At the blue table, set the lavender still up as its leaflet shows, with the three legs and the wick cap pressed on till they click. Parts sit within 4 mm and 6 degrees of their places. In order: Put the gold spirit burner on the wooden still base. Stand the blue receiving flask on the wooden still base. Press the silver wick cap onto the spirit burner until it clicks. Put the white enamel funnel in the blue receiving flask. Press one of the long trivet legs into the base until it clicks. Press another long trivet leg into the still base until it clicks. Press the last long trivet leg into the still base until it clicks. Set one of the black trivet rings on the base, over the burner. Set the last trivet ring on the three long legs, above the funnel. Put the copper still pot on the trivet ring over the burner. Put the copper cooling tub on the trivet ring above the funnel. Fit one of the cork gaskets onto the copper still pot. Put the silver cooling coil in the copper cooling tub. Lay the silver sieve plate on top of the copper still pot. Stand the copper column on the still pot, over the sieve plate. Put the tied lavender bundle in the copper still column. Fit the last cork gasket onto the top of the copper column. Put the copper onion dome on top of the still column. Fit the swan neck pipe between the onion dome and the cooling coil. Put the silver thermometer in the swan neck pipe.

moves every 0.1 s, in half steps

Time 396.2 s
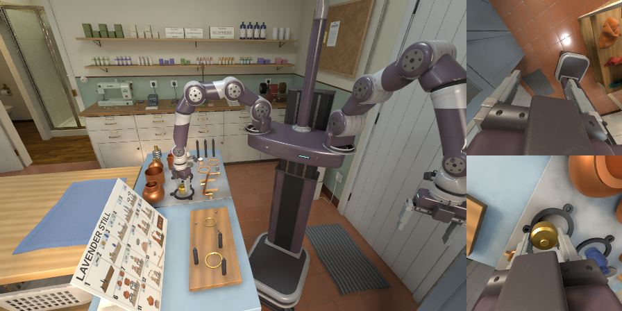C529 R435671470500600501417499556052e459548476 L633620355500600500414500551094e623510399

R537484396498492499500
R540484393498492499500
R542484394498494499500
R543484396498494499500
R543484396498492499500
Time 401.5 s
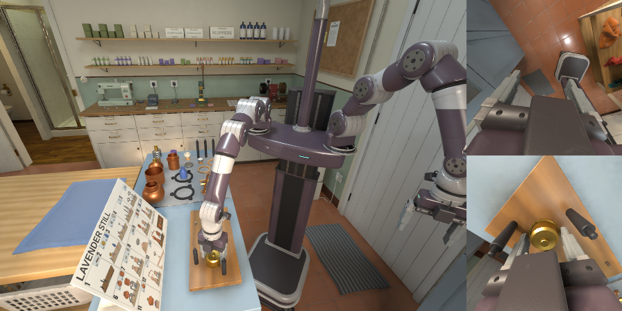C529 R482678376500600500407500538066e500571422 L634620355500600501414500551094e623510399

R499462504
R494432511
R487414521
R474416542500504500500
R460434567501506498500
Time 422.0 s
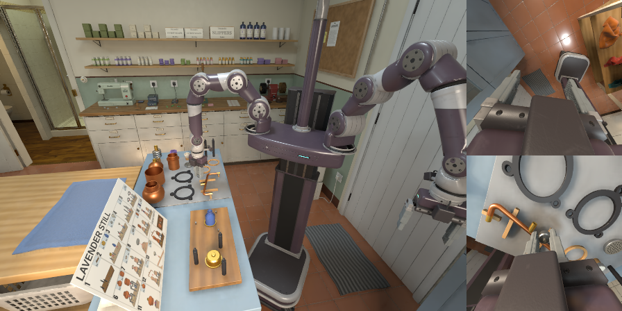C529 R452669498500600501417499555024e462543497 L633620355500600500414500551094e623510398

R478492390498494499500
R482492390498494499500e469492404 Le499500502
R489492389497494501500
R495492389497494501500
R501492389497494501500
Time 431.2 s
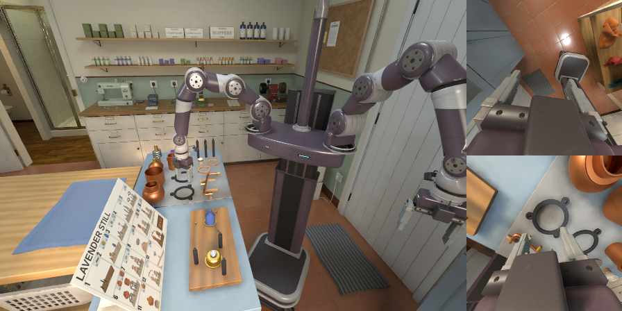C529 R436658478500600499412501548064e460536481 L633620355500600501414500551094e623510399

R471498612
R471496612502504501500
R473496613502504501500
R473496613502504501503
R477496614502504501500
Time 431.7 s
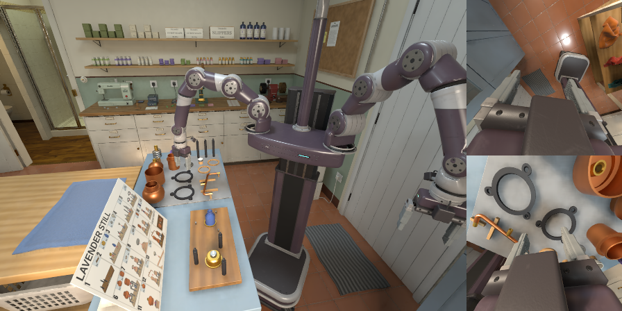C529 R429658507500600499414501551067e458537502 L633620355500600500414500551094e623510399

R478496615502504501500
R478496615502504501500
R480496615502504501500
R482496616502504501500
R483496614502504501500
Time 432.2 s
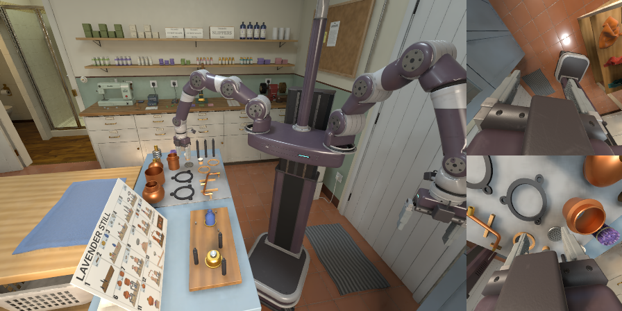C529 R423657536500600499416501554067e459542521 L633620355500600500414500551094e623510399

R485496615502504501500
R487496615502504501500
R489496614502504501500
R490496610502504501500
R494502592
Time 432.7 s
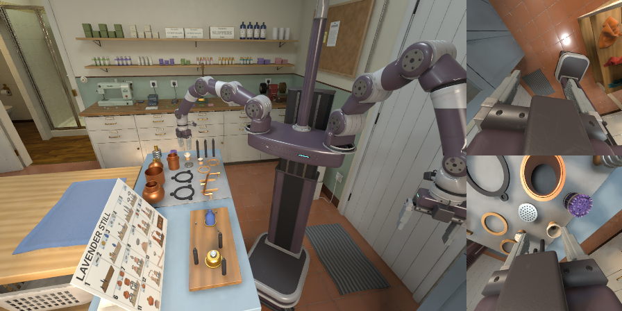C529 R420656564501600499418501557067e463552536 L633620355500600500414500551094e623510399

R496510572503502503500
R497520541
R498522518502502501500
R501514504
hold
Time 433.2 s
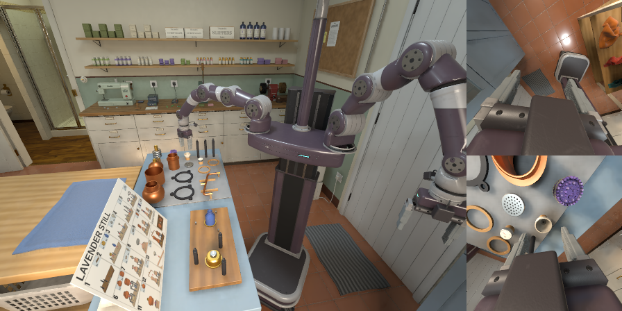C529 R419661572500600500418500558067e464561541 L633620355500600500414500551094e623510399

hold
hold
hold
R503500499
R503498497
hold
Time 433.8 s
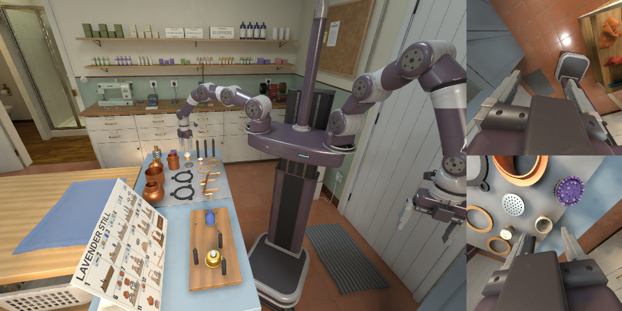C529 R420661572500600500418500558067e464561541 L633620355500600500414500551094e623510399

hold
hold
R501510498
R501524498
R503542497
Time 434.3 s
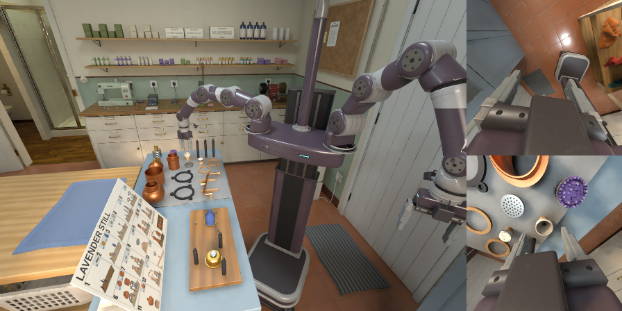C529 R419664571500600500418500558067e464563541 L633620355500600500414500551094e623510399

R503556497
R504558495
R501548496
R501532498
R502518501
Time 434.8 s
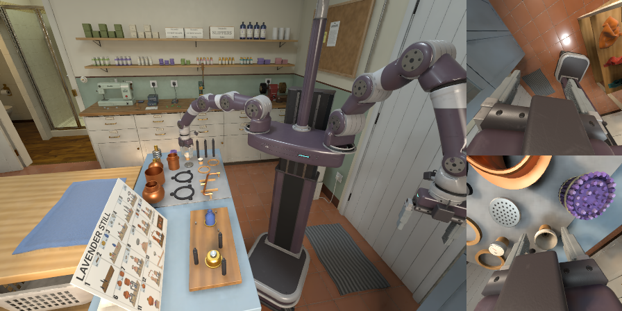C529 R420677571500600500418501558067e463575541 L633620355500600500414500551094e623510399

R502506501
hold
hold
hold
R500498500500500500460
R502498501500500500460
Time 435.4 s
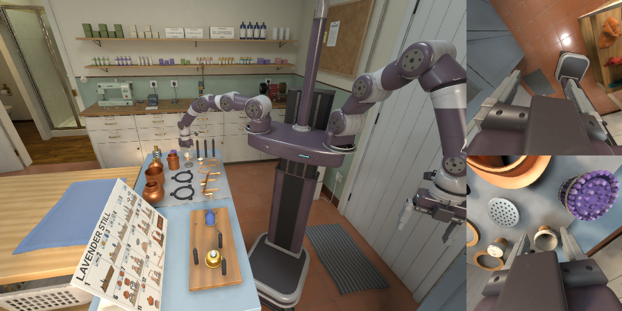C529 R420677571500600500418500558064e464576541 L633620355500600500414500551094e623510399

R503498499500500500460
R503498499500500500490
R503498499500500500490
R503498499500500500490
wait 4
R503482499
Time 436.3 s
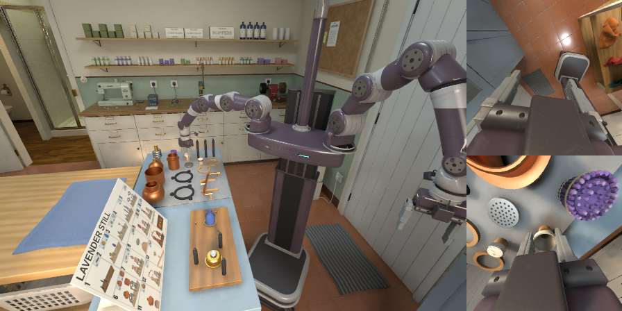C529 R420677571500600500418500558043e464576541 L633620355500600500414500551094e623510399

R503464499
R503448490
R503444478
R506452449
R511466419
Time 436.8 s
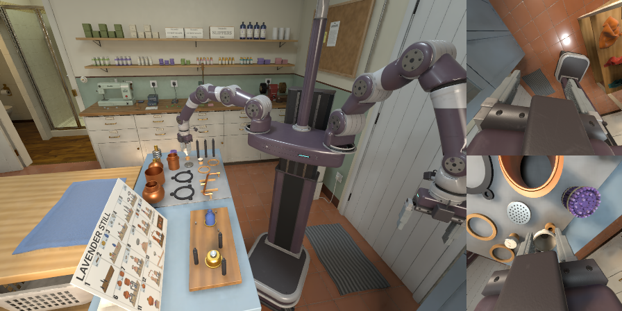C529 R420666564500600500418500558043e463562538 L633620355500600500414500551094e623510399

R515478398
R518484390
R521488387
R521488387e483452440 Le499500502
R523488388498502499500
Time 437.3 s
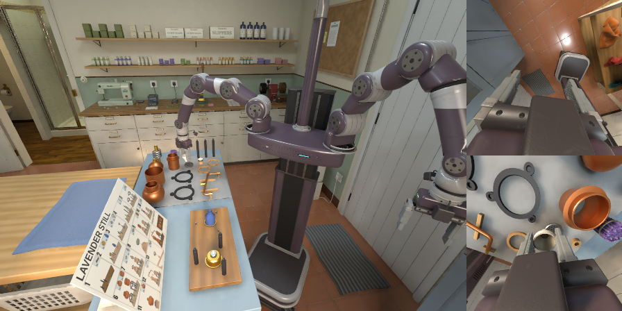C529 R425662535500600501419499558043e459547524 L633620355500600500414500551094e623510399

R525490388
R529490388
R531488388
R530488390
R532490391
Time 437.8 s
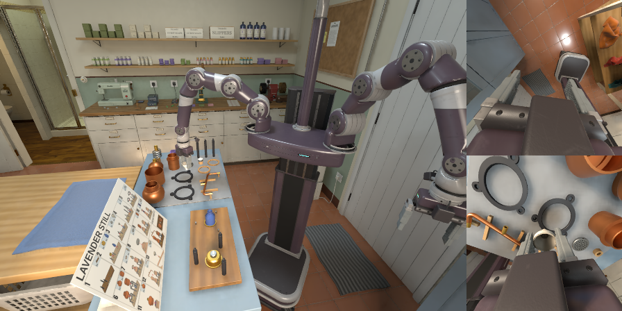C529 R433660507500600501419499559043e457538506 L633620355500600500414500551094e623510399

R534490391
R534490391498502499500
R539490391
R539488391
R542488394
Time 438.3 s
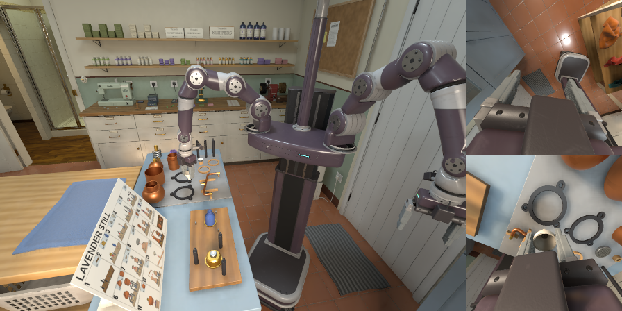C529 R442657479500600501420499559043e460533484 L633620355500600500414500551094e623510399

R542488394
R544490394
R546490395498502499500
R548488395
R550488396
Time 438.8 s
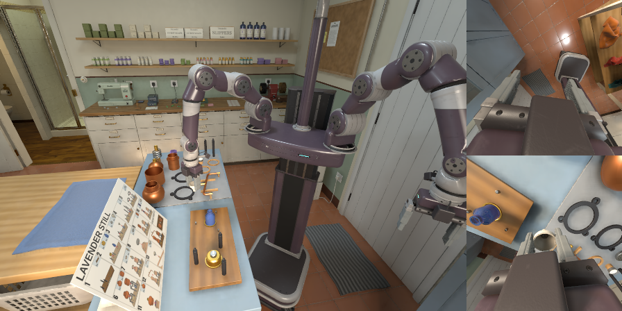C529 R454654452500600501420499560043e469531463 L633620355500600500414500551094e623510399

R550488396
R551488397
R551488397
R552490403
R545492416498502499500
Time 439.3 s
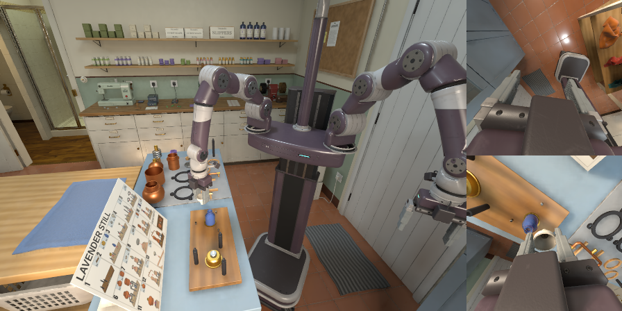C529 R467652426499600501420499560043e482530446 L634620355500600500414500551094e623510399

R538496434
R523504459
R510512480
R502512494
hold
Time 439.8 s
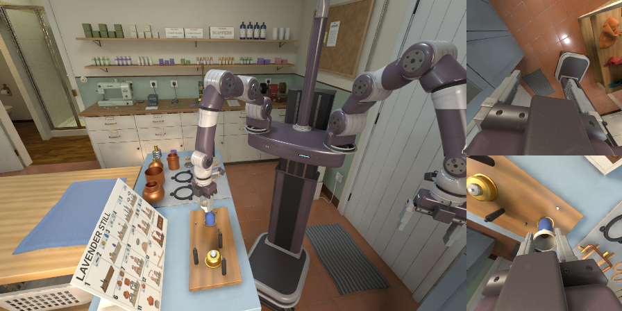C529 R471654418500600500421500561043e487532440 L634620355500600500414500551094e623510399

hold
hold
hold
hold
hold
R499498504
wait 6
R507502511
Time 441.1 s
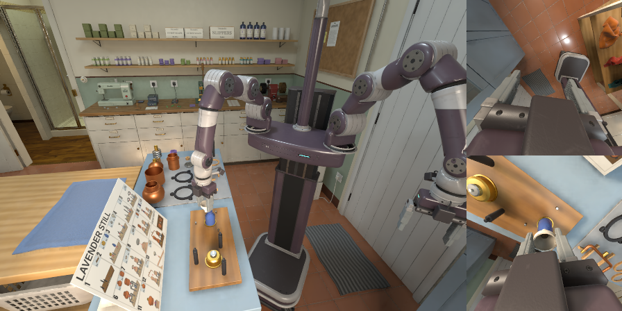C529 R471654418500600500421500561043e487532440 L634620355500600501414500551094e623510399

R513504519
R516508522
R515512519
R509516511
R505518506
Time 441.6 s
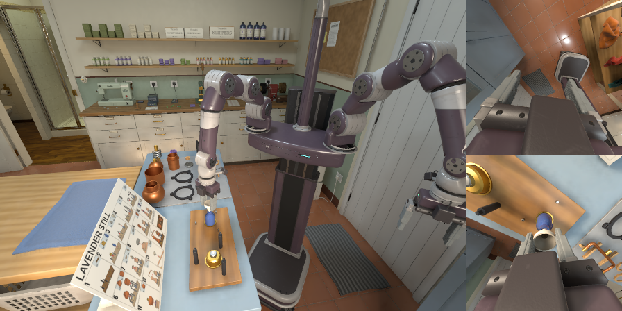C529 R474657422500600500421500561043e487533440 L634620355500600500414500551094e623510399

R501518503
R499516502
R499512504
R499510504
hold
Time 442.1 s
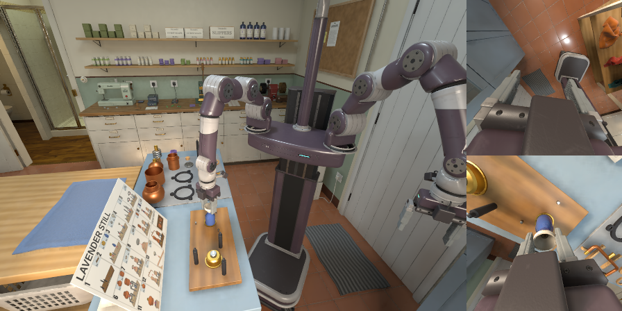C529 R474661422500600500421500561043e486537439 L634620355500600501414500551094e623510399

hold
hold
R501502503500500500514
hold
hold
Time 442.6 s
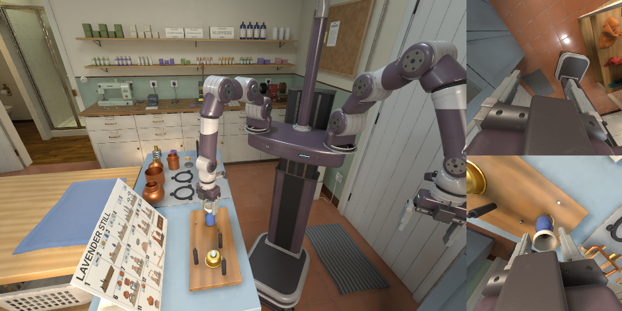C529 R474661422500600500421499561057e486537438 L634621355500600501414500551094e623510399

R499498502
hold
hold
R499482502
R499466504
R495452509
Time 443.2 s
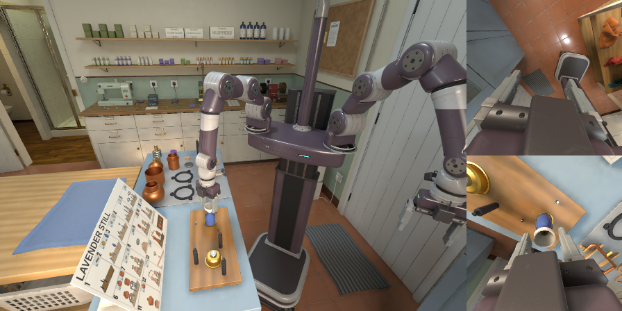C529 R474657423500600500421500561057e487534440 L634620355500600501414500551094e623510399

R488446519
R472454542
R459470565
R448482584500502500500
R443488595500502500497
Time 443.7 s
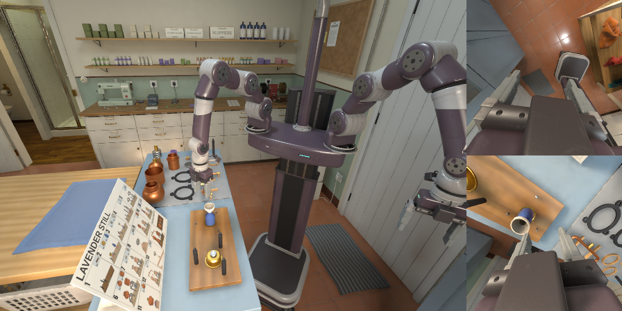C529 R465648437500600499421500561057e482525451 L634620355500600501414500551094e623510399

R443490600502502501500
R445490600502502501497
R449490603502502501500
R452490604502502501497
R456490606
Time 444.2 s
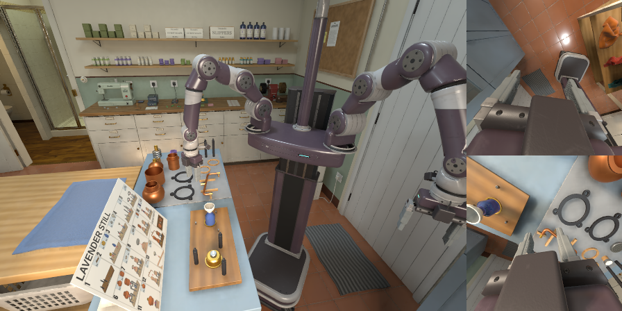C529 R451645463500600499422501562048e472522470 L634620355500600501414500551094e623510399

R457490608502502501497
R459490609
R463490610502502501497
R468492609
R471492611
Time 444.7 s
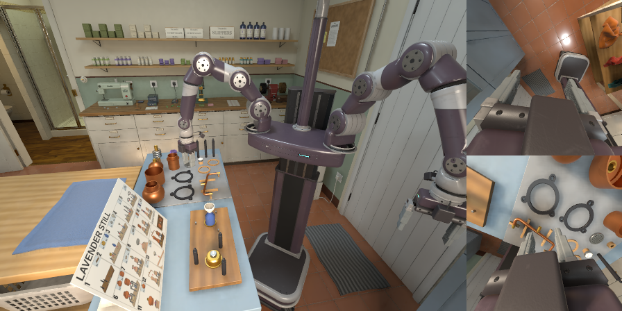C529 R442643490500600499423501563042e467521490 L633620355500600501414500551094e623510399

R475492612502502501500
R477490614502502501497
R481490614
R483490614504502501500
R487492613
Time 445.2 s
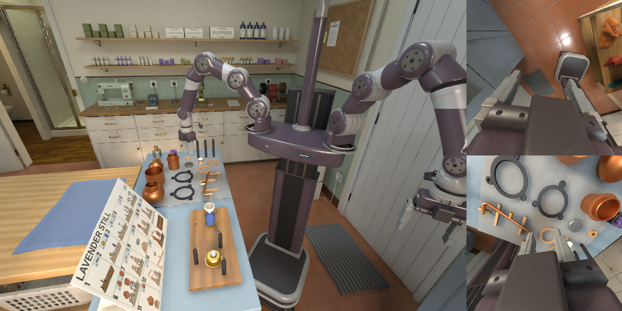C529 R436641519500600499424500564039e468522509 L633620355500600500414500551094e623510399

R489490614503502499500
R493490615
R496492614502502501500
R500492613
R504490614502502501500
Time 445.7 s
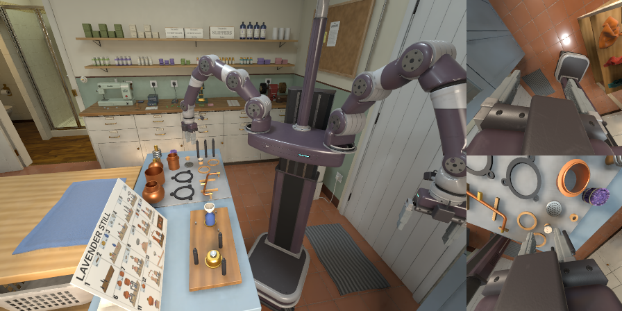C529 R435639548500600499424501565039e471526526 L633620355500600500414500551094e623510399

R508490616
R511492612
R512492602502502501500
R512492588
R510494562
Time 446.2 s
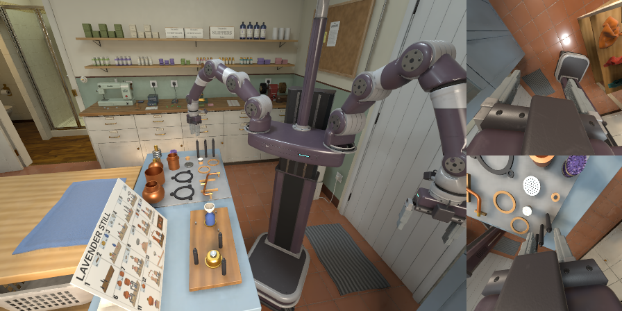C529 R437636573500600499425501566039e475532540 L633620355500600500414500551094e623510399

R507496538
R505498518
hold
hold
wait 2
R501498498
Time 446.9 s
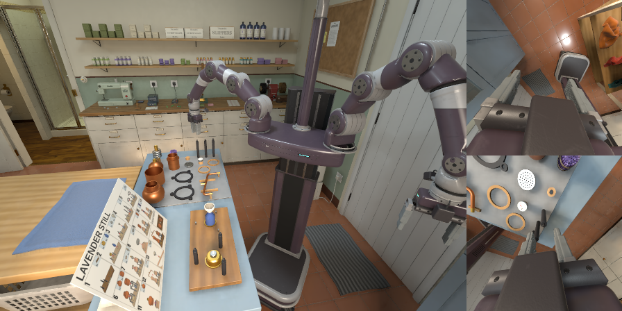C529 R438636577500600500425500566039e476533543 L633620355500600500414500551094e623510399

R501498496
hold
hold
hold
R503510499
R503526499
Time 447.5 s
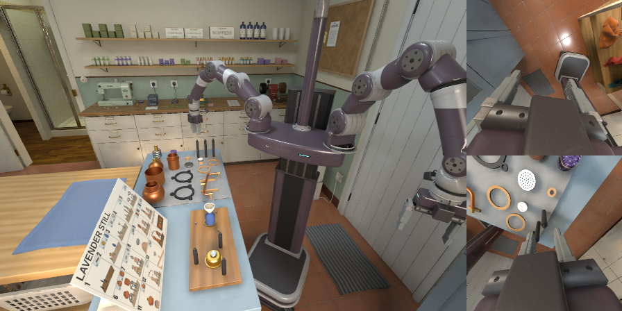C529 R438638576500600500425500566039e476533542 L633620355500600500414500551094e623510399

R501546498
R501558498
R501564498
R503564499
R503558499
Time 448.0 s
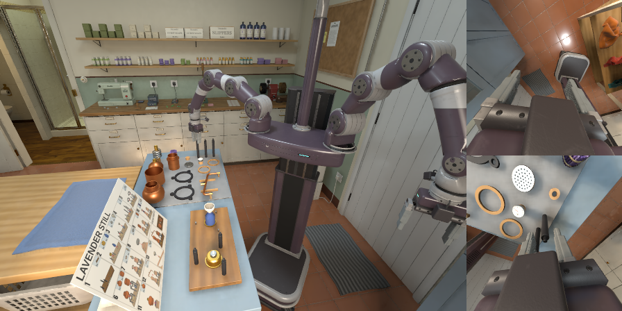C529 R438654576500600499425501566039e473544545 L633620355500600500414500551094e623510399

R503548499
R501532498
R500520500
R500508500
hold
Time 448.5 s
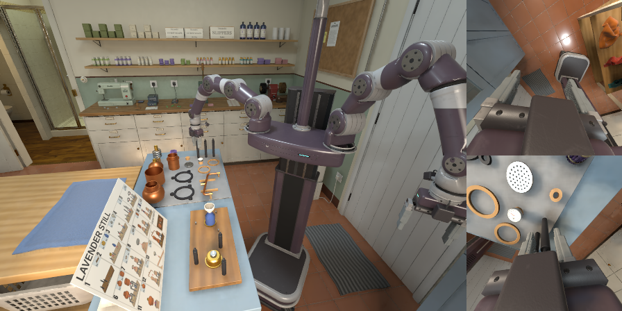C529 R438660576500600500425500566039e471551546 L633620355500600500414500551094e623510399

hold
hold
R503498499500500500461
hold
hold
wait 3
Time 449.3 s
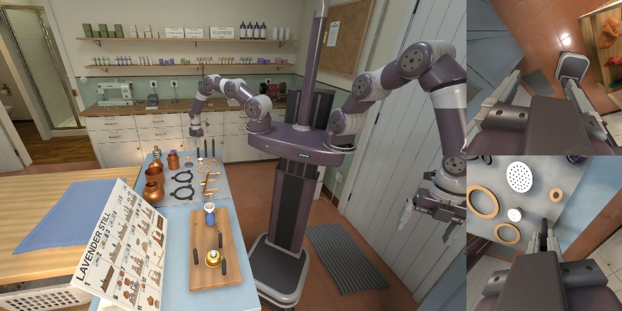C529 R438660576500600500425500566016e471551546 L633620355500600500414500551094e623510399

R500482500
R501464496
R500444485
R499434468
R496446438
